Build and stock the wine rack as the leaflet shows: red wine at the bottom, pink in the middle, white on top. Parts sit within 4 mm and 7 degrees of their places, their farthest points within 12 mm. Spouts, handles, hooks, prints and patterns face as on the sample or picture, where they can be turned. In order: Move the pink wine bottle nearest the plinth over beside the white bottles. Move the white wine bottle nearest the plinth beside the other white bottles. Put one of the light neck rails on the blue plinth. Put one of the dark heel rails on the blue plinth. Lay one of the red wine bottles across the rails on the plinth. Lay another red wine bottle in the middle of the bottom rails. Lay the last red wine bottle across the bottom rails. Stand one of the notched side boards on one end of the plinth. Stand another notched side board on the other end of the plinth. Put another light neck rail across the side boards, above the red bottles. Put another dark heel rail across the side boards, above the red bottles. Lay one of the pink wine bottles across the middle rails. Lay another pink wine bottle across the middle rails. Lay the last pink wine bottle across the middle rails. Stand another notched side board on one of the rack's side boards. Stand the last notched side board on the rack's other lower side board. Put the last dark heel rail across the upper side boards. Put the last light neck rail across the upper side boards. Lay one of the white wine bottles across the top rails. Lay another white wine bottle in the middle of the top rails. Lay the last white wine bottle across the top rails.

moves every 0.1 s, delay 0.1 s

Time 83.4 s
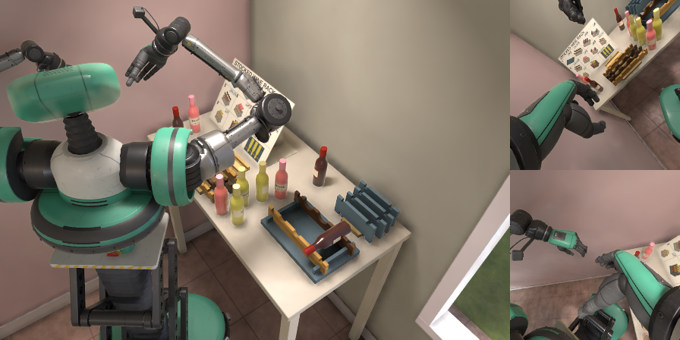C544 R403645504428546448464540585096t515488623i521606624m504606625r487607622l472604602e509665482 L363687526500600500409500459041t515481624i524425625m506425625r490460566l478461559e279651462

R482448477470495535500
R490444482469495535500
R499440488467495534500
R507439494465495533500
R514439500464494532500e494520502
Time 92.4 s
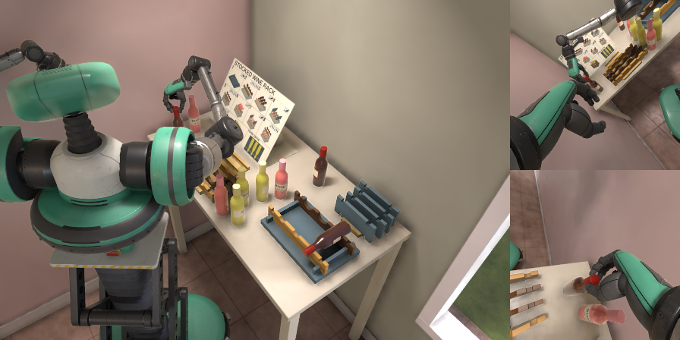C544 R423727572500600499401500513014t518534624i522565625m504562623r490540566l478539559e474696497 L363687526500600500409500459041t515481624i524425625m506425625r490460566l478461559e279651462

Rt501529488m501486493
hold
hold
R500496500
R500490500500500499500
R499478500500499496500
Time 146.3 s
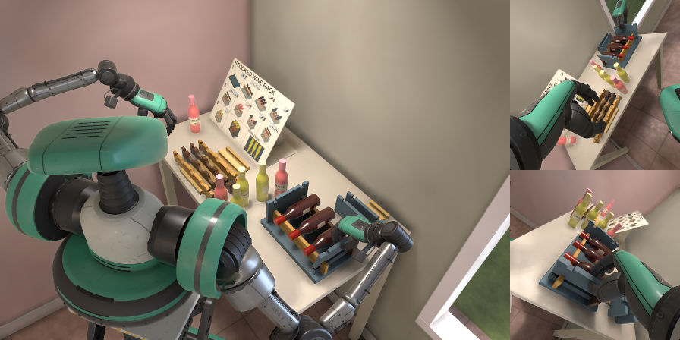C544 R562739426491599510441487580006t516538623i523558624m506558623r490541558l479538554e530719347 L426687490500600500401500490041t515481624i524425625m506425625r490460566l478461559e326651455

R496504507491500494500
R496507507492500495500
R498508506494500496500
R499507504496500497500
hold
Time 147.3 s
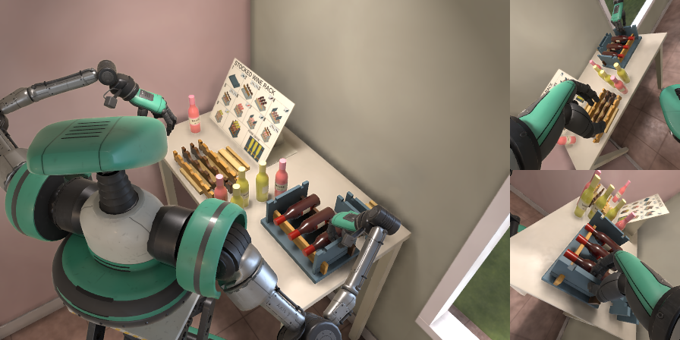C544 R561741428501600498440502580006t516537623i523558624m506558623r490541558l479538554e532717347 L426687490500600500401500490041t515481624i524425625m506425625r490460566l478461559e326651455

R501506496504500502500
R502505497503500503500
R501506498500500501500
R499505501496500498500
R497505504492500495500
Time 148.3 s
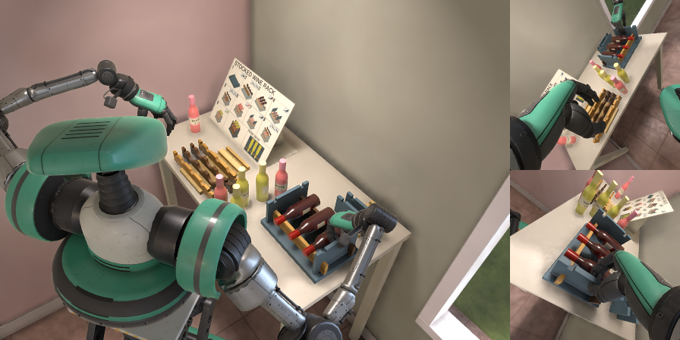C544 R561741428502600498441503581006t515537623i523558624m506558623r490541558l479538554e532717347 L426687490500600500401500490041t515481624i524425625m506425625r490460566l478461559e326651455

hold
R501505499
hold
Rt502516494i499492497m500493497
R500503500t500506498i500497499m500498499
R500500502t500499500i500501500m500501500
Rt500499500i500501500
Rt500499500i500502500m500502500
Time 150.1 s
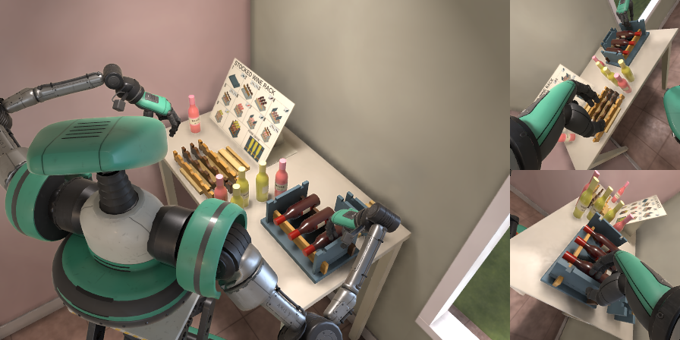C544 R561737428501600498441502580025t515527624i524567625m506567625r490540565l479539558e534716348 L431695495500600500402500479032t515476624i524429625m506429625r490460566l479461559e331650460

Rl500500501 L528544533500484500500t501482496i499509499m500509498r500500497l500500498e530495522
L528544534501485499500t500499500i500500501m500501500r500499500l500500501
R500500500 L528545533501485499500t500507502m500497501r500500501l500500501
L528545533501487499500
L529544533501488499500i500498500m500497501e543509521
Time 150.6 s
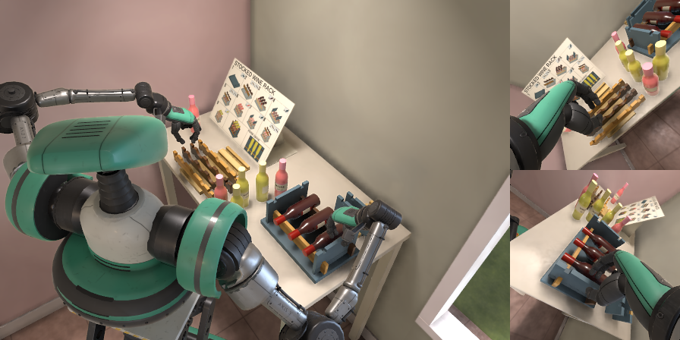C544 R561735428501600498441502580025t515527624i524567625m506567625r490540566l478539559e534715348 L445717512500600499411499454027t515473624i524431626m506431625r490460566l479461559e349651472

L529545534501490499500e544514519
L529545534501491500500e546518517
L527544533500493500500e545523513
L526540531500494499500
L520532524
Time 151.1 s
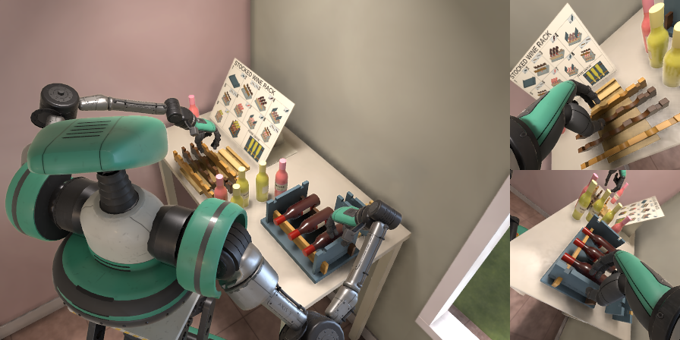C544 R561735428501600498441502580025t515527624i524567625m506567625r490540566l478539559e534715348 L459740529499600498419498441032t515477624i524430625m506429625r490460566l479461560e371661480

L514523516501498499500
L507511509
hold
hold
hold
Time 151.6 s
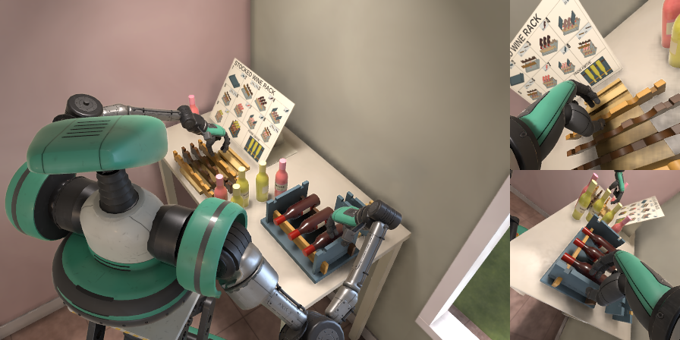C544 R561735428501600498441502580025t515527624i524567625m506567625r490540566l478539559e534715348 L464748535500600499421500439032t515477624i524430625m506429625r490460566l479461560e378666481

L499503499t500494500i500505500m500505500
L499507498
L499514497t500494500i500505500m500505500
L500519497t500499500i500501500m500501500
L500522498t500491498i500505499m500504499r500500499l500500499
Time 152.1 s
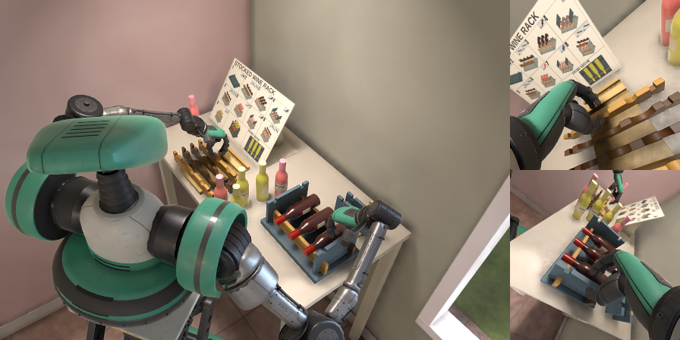C544 R561735428501600498441502580025t515527624i524567625m506567625r490540566l478539559e534715348 L464753534500600499421500439021t515471625i524435625m506435625r490460566l479461560e378669481

L500521499t500499500i500502500m500502500r499500500l500501500
L500515500t500492498i500504499m500504499r500500499l500500499
L500509500501500500500t501485495i499508498m500508497r500500497l500500498
Lt500502500i500499500m500500501r500500501l500499500
Lt499507502i500498501m500498501l500500501
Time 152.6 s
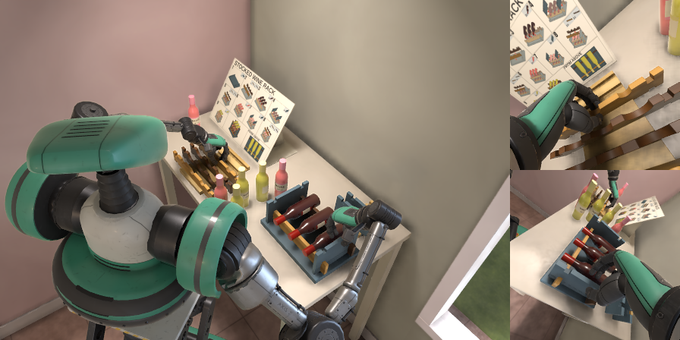C544 R561735428501600498441502580025t515527624i524567625m506567625r490540566l478539559e534715348 L464760534501600500421500439008t515463623i523440625m506439624r490460564l479461558e380673480

Lt499508502i500497501r500500502
L500501500
Lt500501500
Lt500494500i500505500m500505500
hold
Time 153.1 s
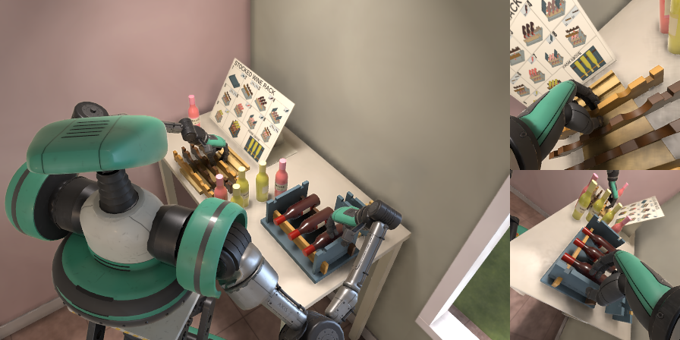C544 R561735428501600498441502580025t515527624i524567625m506567625r490540566l478539559e534715348 L464760534500600500421500439018t514470624i523437625m506437625r490460566l478461560e380673480

Li500506500m500505500
Lt500495500i500506500m500505500
Lt501496499i500502499m500502499
Lt502485495i499506497m499506497r500500498l501500498
Lt503476489i498510495m499509494r500500497
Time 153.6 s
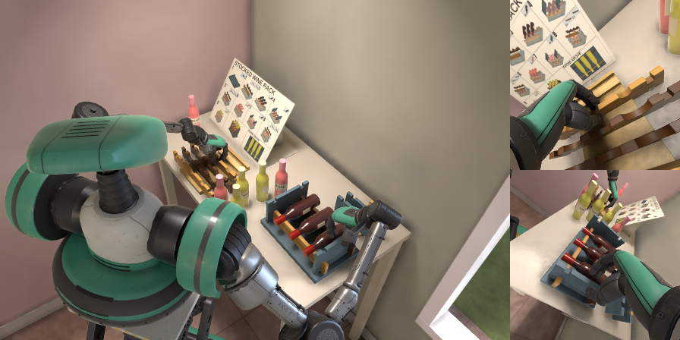C544 R561735428501600498441502580025t515527624i524567625m506567625r490540566l478539559e534715348 L464760534500600500421500439009t515466625i524442626m506442626r490460566l478461560e380673480

Lt503473488i497513495m499512494l501500497
Li497514495m499513494r500500497l501500497
Lr500500497
Lr500500497l501500498
Lr500500497l500500498
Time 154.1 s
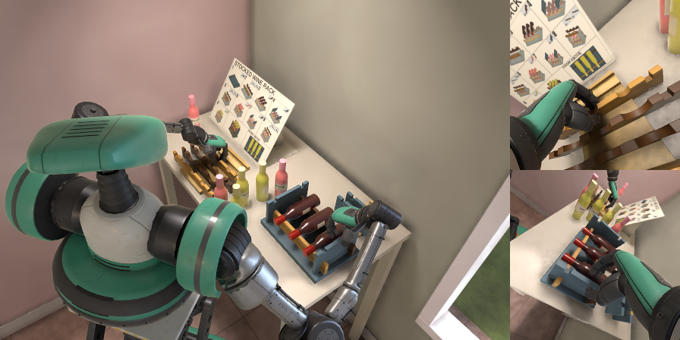C544 R561735428501600498441502580025t515527624i524567625m506567625r490540566l478539559e534715348 L464760534500600500421500439006t514463624i523443625m505443625r490460560l479461555e380673480

hold
Lr500499498l501501500
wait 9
R499488500 L500494500
R498474500500501500500 L500486499e498488501
R497455500501502500500e516482498 L500467499e493478501
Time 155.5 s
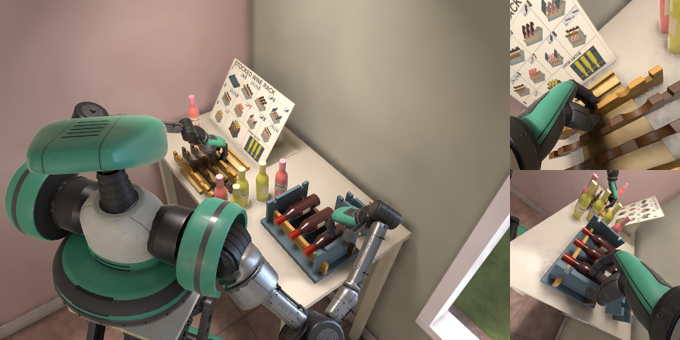C544 R561731428501600498441502581025t515527624i524567625m506567625r490540566l478539559e535714348 L464758533500600500421500439006t514463624i523443625m505443625r491459559l480462554e379671481

R495442500500503500500e521474498 L499450499e488472500
R492435500500504500500e523468499 L501436496501499499500e484466498
R488436500500505501500e521467499 L502432492501498498500e484463496
R482442501501506501500e516471500 L505433485502496498500
R478448502501508501500 L508437478502494497500
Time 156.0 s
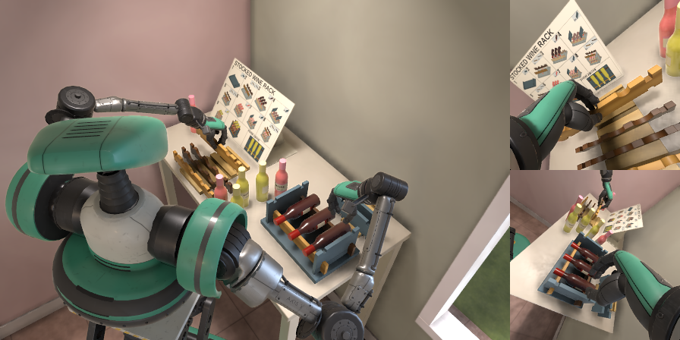C544 R557703429501600498446502584025t515527624i524567625m506567625r490540566l478539559e545699348 L464732532502600501422503437006t514463624i523443626m505443625r491459559l480462554e372654479

R479464502501508501500 L512446469503492497500
R483480501501507502500 L513457464503491497500
R491491501501505501500 L512470467503491497500
R497497501 L510482475502493498500
L506492487
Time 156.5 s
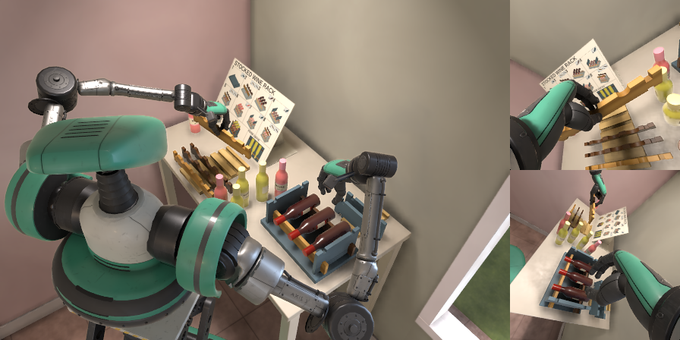C544 R549690429500600500457500590025t515527624i524567625m506567625r490540566l478539559e547696349 L470709516507599507432510427006t514463624i523443626m505443625r491459559l480462554e370641475

hold
R500500500 L500500500
hold
B500500499
B499500493
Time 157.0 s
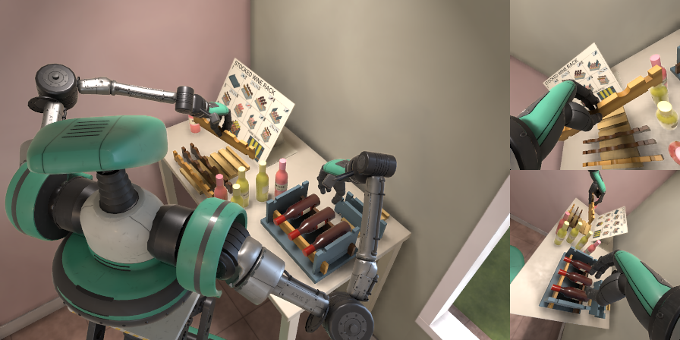C544 R549690430500600500457500590025t515527624i524567625m506567625r490540566l478539559e547696349 L471708514507599507433510426006t514463624i523443626m505443625r491459559l480462554e371640475

B499500481
B499500467
B499500453
B498500442
B498500433
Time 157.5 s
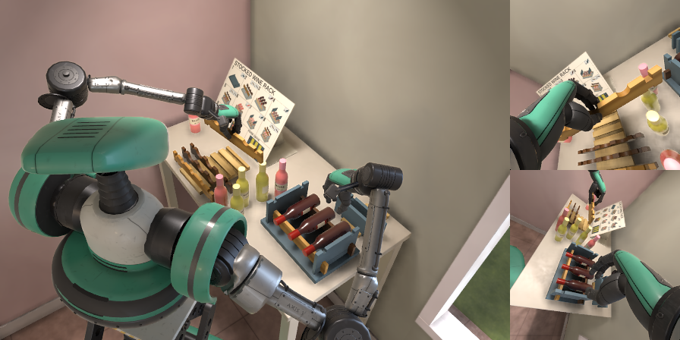C544 R552690417500600500466500594025t515527624i524567625m506567625r490540566l478539559e541696334 L484708509508599506426510434006t514463624i523443626m505443625r491459559l480462554e383640481

B498500426
B498500421
B498500419
B498500421
B498500425
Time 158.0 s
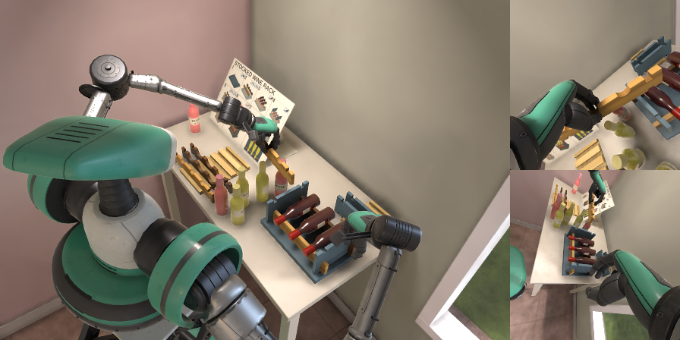C544 R556690381500600500493500600025t515527624i524567625m506567625r490540566l478539559e523697304 L515708489509600504411510456006t514463624i523443626m505443625r491459559l480462554e410640489

B498500431
B498500440
B498500451
B499500464
B499500478
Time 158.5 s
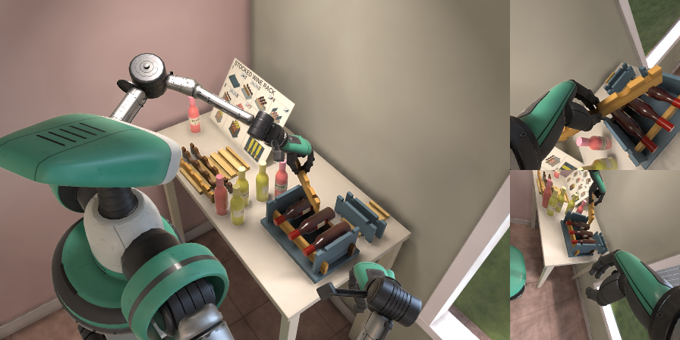C544 R552690353500600500514500599025t515527624i524567625m506567625r490540566l478539559e505697286 L535708467510600502403510476006t514463624i523443626m505443625r491459559l480462554e431640490

hold
hold
hold
hold
hold
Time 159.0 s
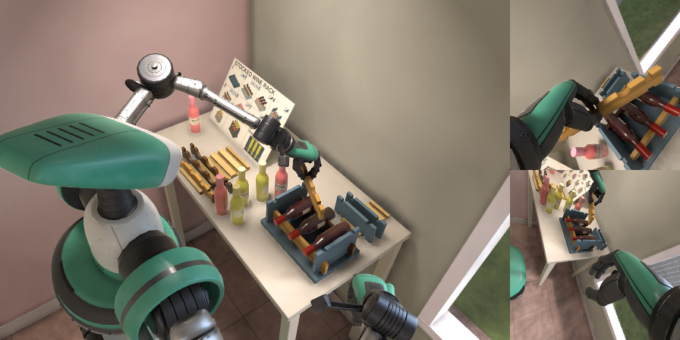C544 R551690350500600500517500599025t515527624i524567625m506567625r490540566l478539559e503696285 L537708464510599502403510479006t514463624i523443626m505443625r491459559l480462554e432640490

L497500491500496499500
L493502482501492497500
L489509469501487496500
L488519462501482495500
L490533462502480495500
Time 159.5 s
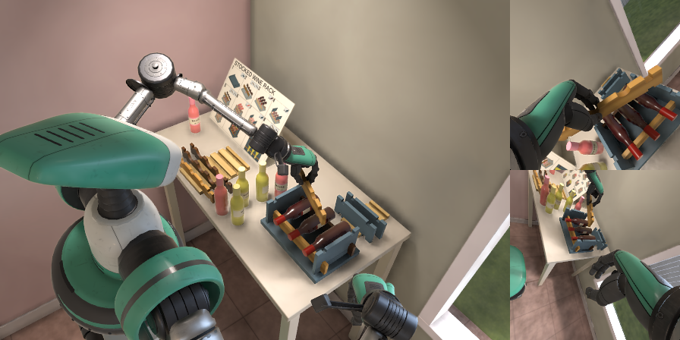C544 R551690350500600500517500599025t515527624i524567625m506567625r490540566l478539559e503696285 L534712453514599505408515463006t514463624i523443626m505443625r491459559l480462554e437639487

L494542470502480495500e538514477
L497539481502484496500
L498528491501488497500
L498514497
hold
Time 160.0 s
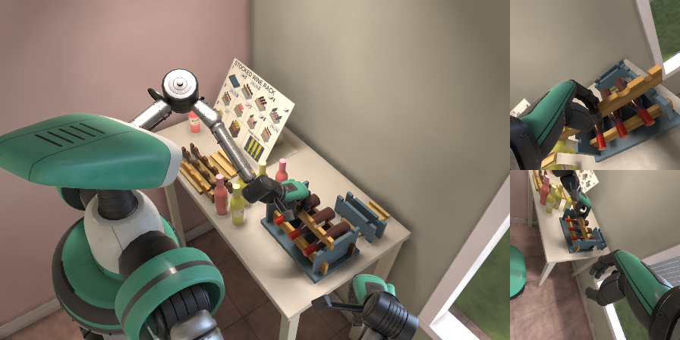C544 R552690350500600500517500599025t515527624i524567625m506567625r490540566l478539559e503696285 L532728445517598512421521442006t514463624i523443626m505443625r491459559l480462554e451647479

hold
L500499500
hold
hold
L499501499501501499500
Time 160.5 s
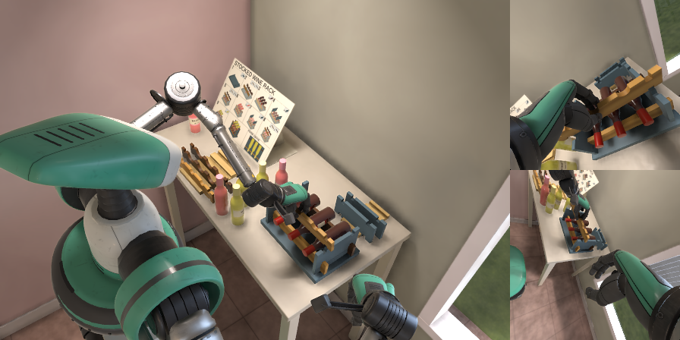C544 R551690350500600500517500599025t515527624i524567625m506567625r490540566l478539559e503696285 L532728445517598512421521442006t514463624i523443626m505443625r491459559l480462554e451647479

L498503497502501499500
L497504496503502498500
L497504496503502498500e502508501
L498504498e501511503
L499504500e500511504
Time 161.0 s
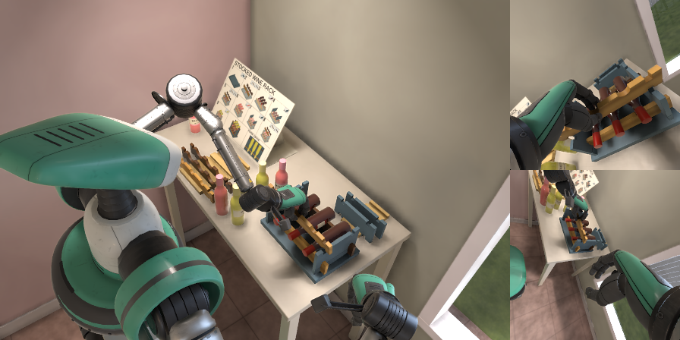C544 R551690350500600500517500599025t515527624i524567625m506567625r490540566l478539559e503696285 L531731443520597515420525445006t514463624i523443626m505443625r491459559l480462554e452649479

L501502500e501507501
L501501498
L500501498499500499500
L500500500
L499502502499500499500
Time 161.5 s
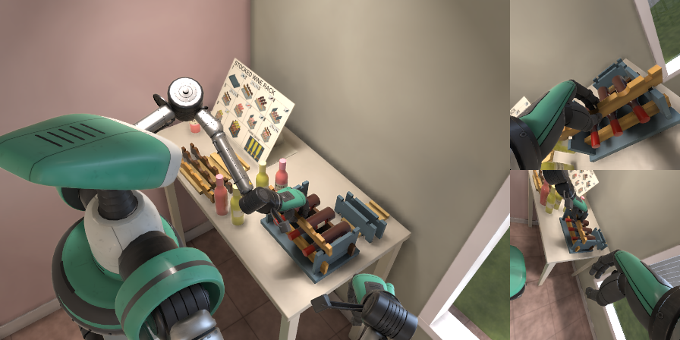C544 R551690350500600500517500599025t515527624i524567625m506567625r490540566l478539559e504697285 L531732443521597514421525445006t514463624i523443626m505443625r491459559l480462554e452651480

L498502502499500499500
hold
L500501500
hold
hold
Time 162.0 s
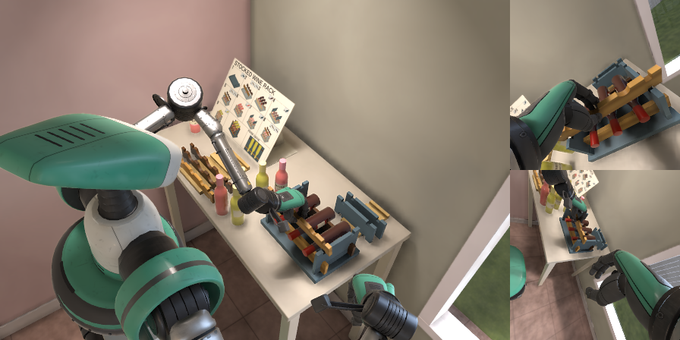C544 R551690350500600500517500599025t515527624i524567625m506567625r490540566l478539559e503697285 L531732443522597513421525445006t514463624i523443626m505443625r491459559l480462554e451652480

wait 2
L499501500
L499503500500501500500
L498503499499501501500
L498501499
L498499499499500502500
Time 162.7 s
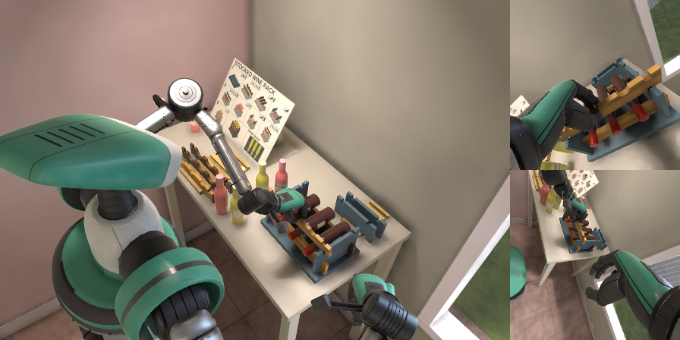C544 R551690350500600500517500599025t515527624i524567625m506567625r490540566l478539559e503697285 L531733443521597513420525445006t514463624i523443626m505443625r491459559l480462554e451653481

L498500499499500502500
L499500499
L499500499500500499500
L500501500
L500501500501500499500
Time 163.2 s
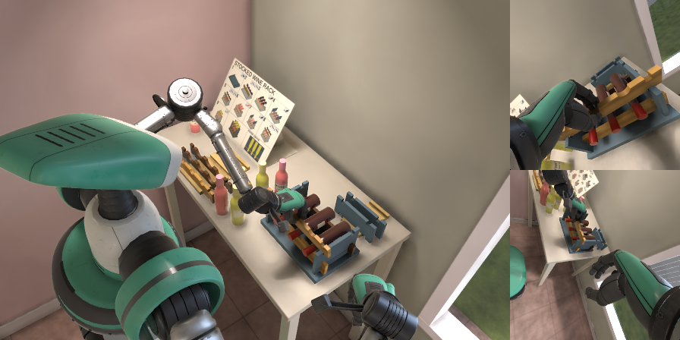C544 R551690350500600500517500599025t515527624i524567625m506567625r490540566l478539559e503697285 L530734443520597512420524445006t514463624i523443626m505443625r491459559l480462554e451653481

L500501500501500499500
hold
hold
hold
L501501501498500502500
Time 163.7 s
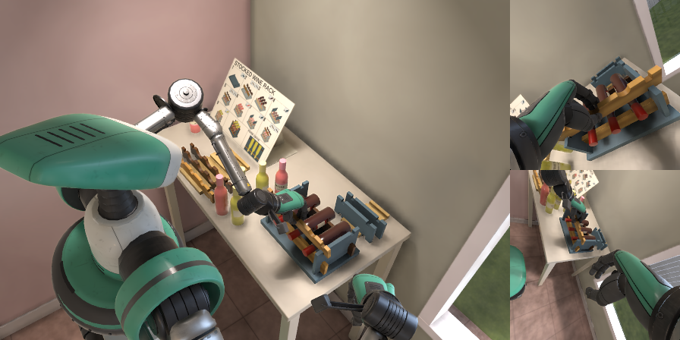C544 R551690350500600500517500599025t515527624i524567625m506567625r490540566l478539559e503697285 L530734443521597513420525445006t514463624i523443626m505443625r491459559l480462554e451653481

L502503502495500505500
L502503502493500508500
L502504502493501509500e498500502
L502505501494501509500e500500500
L502506501495500508500e501501499
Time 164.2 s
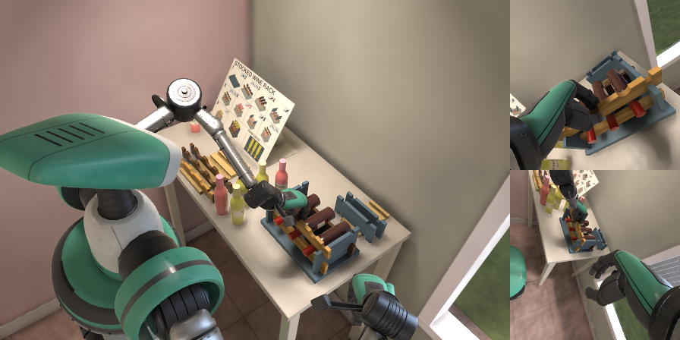C544 R552690350500600500517500599025t515527624i524567625m506567625r490540566l478539559e503696285 L531736443509600503418509444006t514463624i523442626m505443625r491459559l480462554e450653482

L500506500e501503500
L500503500498500502500e500501500
L499503500
hold
Lt503481492i498510496m500510495l499500500
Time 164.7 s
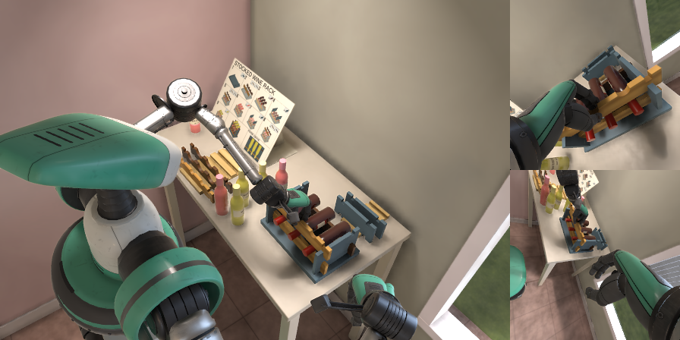C544 R551690350500600500517500599025t515527624i524567625m506567625r490540566l478539559e503697285 L532736443505600500418504444006t514463624i523442626m505443625r491459559l480462554e450653482

L500502500t501493498i499504499m500503499l499500500
L500500500t500501500i500499500m500499500l501500500
Lt500501500m500499500l501500500
Lt500502500i500498500m500498500
Lt500502500i500498500m500498500
Lt500505500i500494500m500494500r500500501l500500501
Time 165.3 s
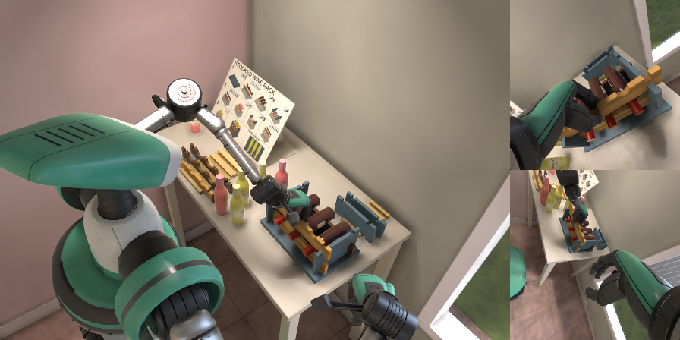C544 R551690350500600500517500599025t515527624i524567625m506567625r490540566l478539559e503697285 L532736443505600500418504444012t514466624i523439626m505440625r491459559l479462554e450653482

Lt501508500i500492500m501493500r500501504l500500503
Li501494499
Lr499500504l500500503
Lm501499500r499499503l500499503
L500499500r500500503
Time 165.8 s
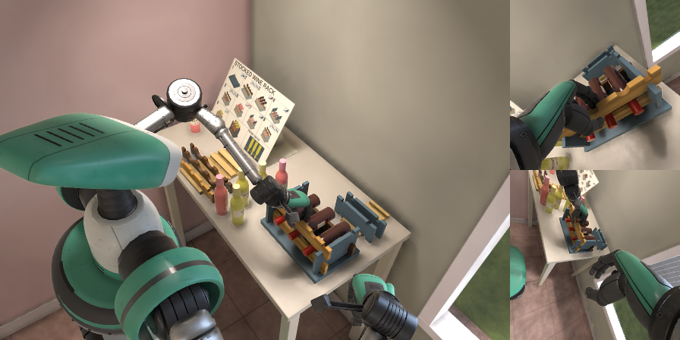C544 R551690350500600500517500599025t515527624i524567625m506567625r490540566l478539559e503697285 L532736443505600500418504444026t515474624i524433625m506433625r490460564l479461559e450653482

Lr500500502
L500499500
Lr500500501
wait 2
Re500499500 Le498510504
Le494527511
Le491543514
